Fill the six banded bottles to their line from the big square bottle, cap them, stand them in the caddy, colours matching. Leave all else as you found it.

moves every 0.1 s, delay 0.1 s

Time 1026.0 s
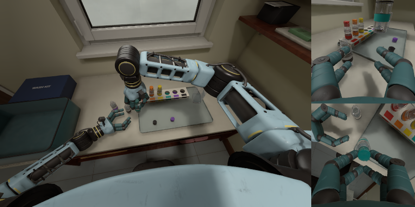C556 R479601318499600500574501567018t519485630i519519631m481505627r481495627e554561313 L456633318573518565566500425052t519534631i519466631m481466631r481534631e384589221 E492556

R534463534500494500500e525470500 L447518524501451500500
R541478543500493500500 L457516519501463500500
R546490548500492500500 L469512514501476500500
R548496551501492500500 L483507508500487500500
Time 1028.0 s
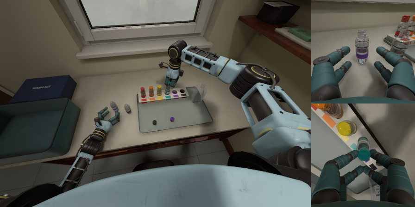C556 R524619366500600501551499586018t519485630i519519631m481505627r481495627e577561310 L432640329517516597598501483052t519534631i519466631m481466631r481534631e415609203 E492556

hold
hold
hold
R499499499
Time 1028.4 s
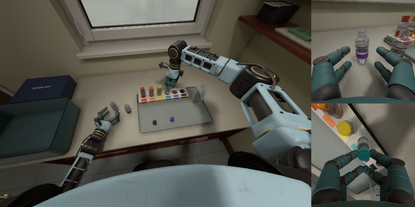C556 R524619366500600501551499586018t519485630i519519631m481505627r481495627e577561310 L432640330517516597598501483052t519534631i519466631m481466631r481534631e415609203 E492556

hold
hold
hold
L500500500t500495500i500505500m500505500r500495500
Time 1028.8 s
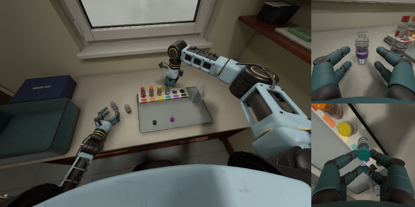C556 R524619366500600501551499586018t519485630i519519631m481505627r481495627e577561310 L432640330517516597598501483052t519534631i519466631m481466631r481534631e415609203 E492556

R500500498 L500500502
R500501498501500499500 L501500504t500495500i500505500m500505500
R501503498 L501500505t500497500i500505499m500505499r500495499
R501503499 L501501506t500499500i500501500m500501500r500499500
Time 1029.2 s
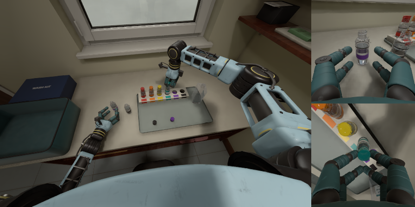C556 R523619366500600502551498586018t519485630i519519631m481505627r481495627e577562310 L432640331517516597599501483043t519529631i519470631m481470631r481529631e415609204 E492556

R501504499 L501501506m500501500
R500504499 L501501506
R500504499 L501501506500500499500
R500504499 L501501506
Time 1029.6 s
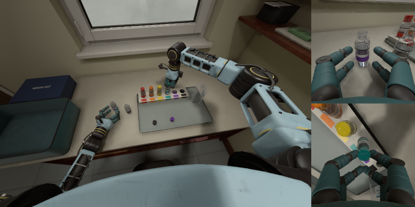C556 R524621366501600502551498586018t519485630i519519631m481505627r481495627e577562310 L432641333517516597598501483041t519529631i519471631m481472631r481529631e415610206 E492556

R500504499 L501500506
R500504499 L501500506
R501504499 L501500506500499500500
R501504499 L500501506
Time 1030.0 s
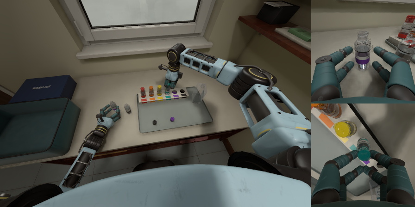C556 R523623366501600502551498586018t519485630i519519631m481505627r481495627e576563310 L432641335517516597599500483041t519529631i519471631m481472631r481529631e415611208 E492556

R500505499 L501501506
R500505499 L501501506
R500505499
R500505499
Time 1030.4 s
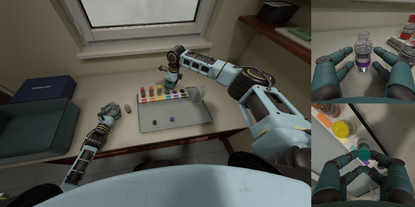C556 R524624366501600502551498586018t519485630i519519631m481505627r481495627e576564310 L432642337516516597599500484041t519529631i519471631m481472631r481529631e415612211 E492556

hold
R500499499
hold
hold
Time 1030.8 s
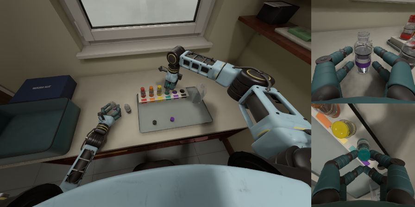C556 R523625366501600502551498586018t519485630i519519631m481505627r481495627e576564310 L432642338516516597599500484041t519529631i519471631m481472631r481529631e415612211 E492556

hold
hold
hold
Rt500517493i499472486m500484491r500516491 Lt500498500i500502500m500502500r500497500
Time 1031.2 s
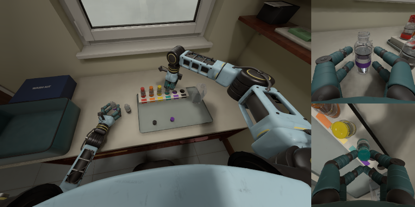C556 R523625366501600502551498586018t519485630i519519631m481505627r481495627e576564310 L432642338516516597599500484041t519529631i519471631m481472631r481529631e415612211 E492556

Rt500508497i500487495m500493496r500507496 Lt500495500i500505500m500505500r500495500
R500499498t500499500i500501500m500501500r500499500 Lr500495500
Rt500497500i500502500m500503500r500497500 Lt500495500i500505500m500504500r500495500
Rt500496500i500504500m500504500r500496500 Lt500496500i500505500m500504500r500495500
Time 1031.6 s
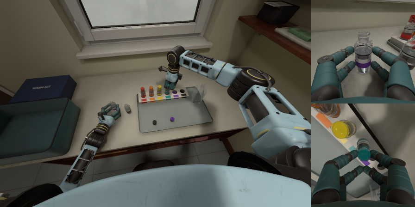C556 R523625366501600502551498586021t519483631i519520631m481507628r481493628e576564310 L432642338516516597599500484033t519524631i519475631m481476631r481524631e415612211 E492556

R501499499t500490500i500510500m500514502r500486502 Lt500498500i500505500m500499500r500494500
Ri500510500m500515503r500485503 Lt500497499i500506498m500506498r500493498
Rt500494500i500505500m500514503r500486503 Lt500490497i500516495m500516495r500484494
R500499499i500499500m500509502r500491502 Lt500484494i500525490m500526490r500476490
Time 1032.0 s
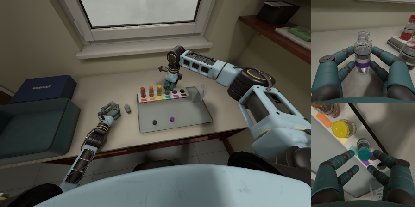C556 R524625366501600502551498586039t519474631i519529631m481519630r481481630e576564310 L432642338516516597599500484029t519523631i519477631m481476631r481522631e415612211 E492556

Rm500506501r500494501 Lt500484494i500525490m500526490r500475489
hold
Li500524490
R500498499 Lm500525490
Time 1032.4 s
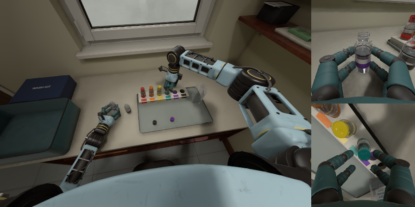C556 R524625366501600502551498586038t519473631i519527631m481526631r481474631e576564310 L432642338516516597599500484026t519521630i519479631m481478630r481520631e415612211 E492556

R500491499
R500481498
R501475489500494500500
R502474478500485499500
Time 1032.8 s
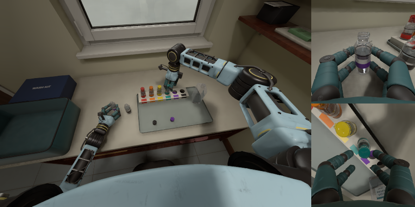C556 R523621366500600502550498586038t519473631i519527631m481526631r481474631e576563310 L432642338516516597599500484026t519521630i519479631m481478630r481520631e415612211 E492556

R503480464500469499500 L502491499
R503487452499453499500 L505479499
R503494446498441499500e528496488 L508462499
R504498446498434499500e527496487 L511449498
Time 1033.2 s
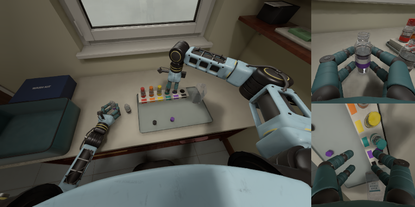C556 R524615356501600503522497597037t519473631i519527631m481526631r481474631e584561307 L433639338516516597599500484026t519521630i519479631m481478630r481520631e415612211 E492556

R503503448498432499500e522498488 L517444498500500500500
R503508451498432499500e520500488 L523446498
R503519455498432499500 L533456497499500500500
R503530459498432499500 L543467497
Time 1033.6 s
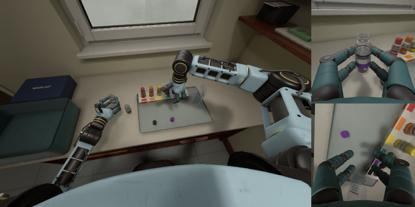C556 R525616339500600502448498585037t519473631i519527631m481526631r481474631e593560303 L438622338516516597599500484026t519521630i519479631m481478630r481520631e410610210 E492556

R503540467498438499500 L553479496e531515508
R502545475498448499500 L560489496e543517507
R501542484499465500500 L562498496499501500500e550515504
R500534489499481500500 L560506496e554511501
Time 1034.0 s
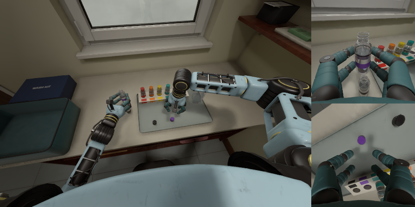C556 R525630326500600501402500522037t519473631i519527631m481526631r481474631e596564300 L457614337515518597599500484026t519521630i519479631m481478630r481520631e419614212 E492556

R500521493 L554517496e552506497
R500510496 L546528496e548501494
L534535497
L524539497499501500500
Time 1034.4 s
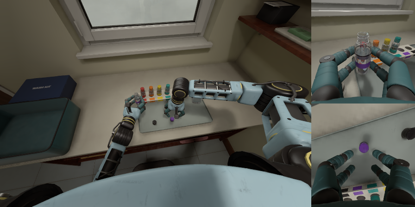C556 R525637324500600500401500511037t519473631i519527631m481526631r481474631e595567299 L475620336516518597599500484026t519521630i519479631m481478630r481520631e437617211 E492556

L515536498
L510529498499500500500
L505519498
hold
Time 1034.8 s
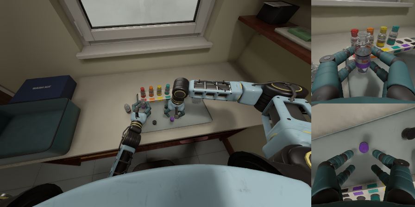C556 R525637324500600500401500511037t519473631i519527631m481526631r481474631e595567299 L480632336516519597599500484026t519521630i519479631m481478630r481520631e448615209 E492556

hold
hold
hold
hold
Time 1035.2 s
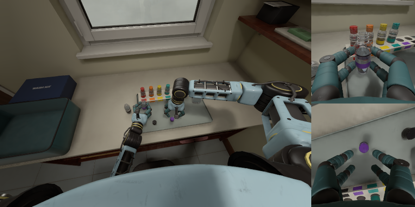C556 R525637324500600500401500511037t519473631i519527631m481526631r481474631e595567299 L481634335516520597599500484026t519521630i519479630m481478630r481520631e451615209 E492556

hold
hold
L499499499
L498499499
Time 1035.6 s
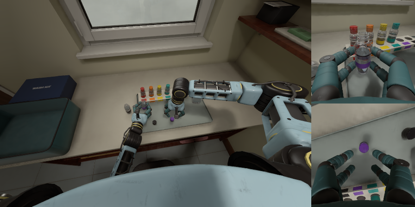C556 R525637324500600500401500511037t519473631i519527631m481526631r481474631e595567299 L481633335516520597599500484026t519521630i519479630m481478630r481520631e450615209 E492556

hold
hold
hold
R499509499
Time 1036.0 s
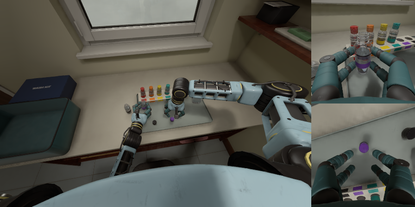C556 R525637324500600500401500511037t519473631i519527631m481526631r481474631e596567299 L480633335516520597599500484026t519521630i519479630m481478630r481520631e450615209 E492556

R498519499
R498524499
R498522499
R499514499
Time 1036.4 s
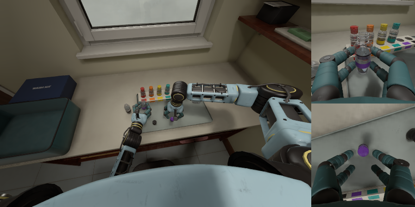C556 R525643325500600500401500511037t519473631i519527631m481526631r481474631e594569299 L480633335516520597599500484026t519521630i519479630m481478630r481520631e450615209 E492556

hold
hold
R500500499
hold
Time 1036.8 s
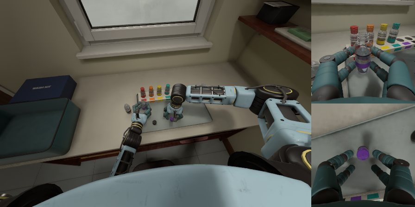C556 R525646324500600500401500511037t519473631i519527631m481526631r481474631e594571299 L480633335516520597599500484026t519521630i519479630m481478630r481520631e450615209 E492556

hold
Rt500511500i500488500m500488500r500512500
R500500499
Rt500511500i500488500m500488500r500512500
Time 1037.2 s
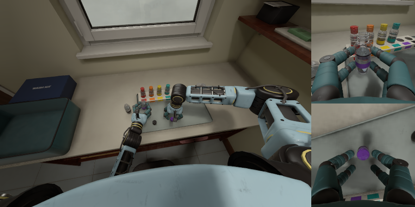C556 R525646324500600500401500511028t519478631i519522631m481522631r481478631e594571299 L480633335516520597599500484026t519521630i519479631m481478630r481520631e450615209 E492556

R499501499t500502499i500495498m500495498r500505498
Rt500510495i500482492m500485493r500515493
R499502500t500519491i500470484m500475486r500525486
Rt500523489i500467481m500473483r500527483 Lt500487496m500526489e488503504
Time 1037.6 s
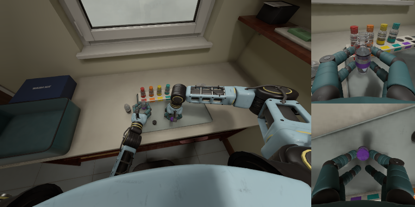C556 R525646324500600500401500511019t519482630i519517631m481509628r481491628e594571299 L480633335516520597599500484026t519521630i519479630m481478630r481520631e450615209 E492556

Rt500523489i500466480m500478486r500522486 Le477506508
Rm500479487r500521487 Le467507512
L499500499e461506516
R500496499 L502500499e462505519
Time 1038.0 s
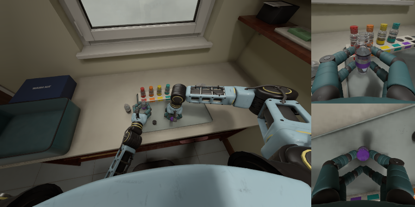C556 R525646325500600500401500511018t519483630i519517630m481505626r481495626e594571299 L481633335516520597599500484026t519521630i519479630m481478630r481520631e444616211 E492556

R499484499 L512500498e481503515
R499467499501499500500 L525499497e505502509
R498447499500496501500 L539499495e525501504
R499436499500488500500 L548499494e535499503
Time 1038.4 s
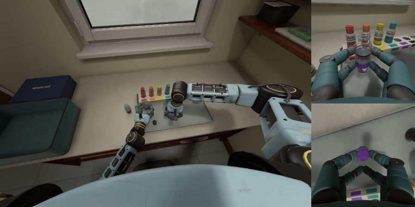C556 R525640324500600500401500511018t519483630i519517630m481505626r481495626e595569299 L486633335516519597599500484026t519521630i519479630m481478630r481520631e437618216 E492556

R498438499500468500500 L553499493e534499507
R498447500500448499500 L553499493501501499500e531498510
R498458500500435499500 L551499494e528498512
R498465500500430499500 L546499495e521498516
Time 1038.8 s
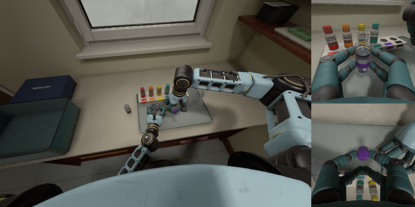C556 R524620325500600501404500471018t519483630i519517630m481505626r481495626e596561300 L503633333516519597599500484026t519521630i519479630m481478630r481520631e448617218 E492556

R497469500500429499500 L537499495e511500519
R496470500500428500500 L527499495e503501518
R493472501500428499500 L515499497e500501513
R489476503500428499500
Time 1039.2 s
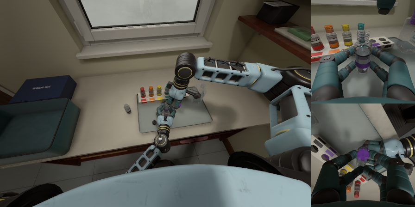C556 R523610325500600501449500414018t519483630i519517630m481505626r481495626e596556301 L515633332516518597599500484026t519521630i519479630m481478630r481520631e453617223 E492556

R482484506500428499500
R478496507500429500500e478498513
R479511507500433500500e481502511
R483523505500441500500
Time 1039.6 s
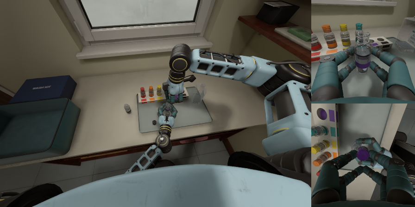C556 R518604328500600500541500409018t519483630i519517630m481505626r481495626e592553306 L517633333516519597599499484026t519521630i519479630m481478630r481520631e454617225 E492556

R489528503501459500500
R494526501501478500500
R496517500
R498508499
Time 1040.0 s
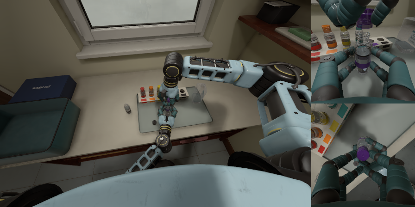C556 R514614329500600500576500436018t519483630i519517630m481505626r481495626e587556306 L517633332517519597599499483026t519521630i519479630m481478630r481520631e453617224 E492556

hold
hold
hold
hold
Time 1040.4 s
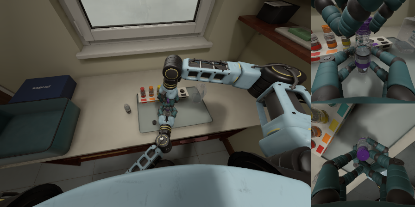C556 R514615329500600500577500436018t519483630i519517630m481505626r481495626e587557306 L517633332517519597599499483026t519521630i519479630m481478630r481520631e453617224 E492556

R499500498
R499502498
R499504498
R499505498
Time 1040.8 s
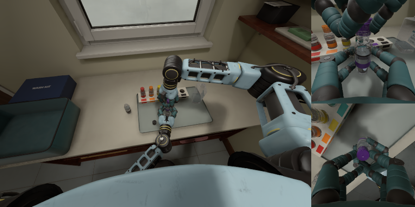C556 R514615329500600500577500436018t519483630i519517630m481505626r481495626e587557306 L517633332517519597599499483026t519521630i519479630m481478630r481520631e453617224 E492556

R499506498
R499506498
R499506499
R499505499 Lt500484495i500525490m500526490r500475489
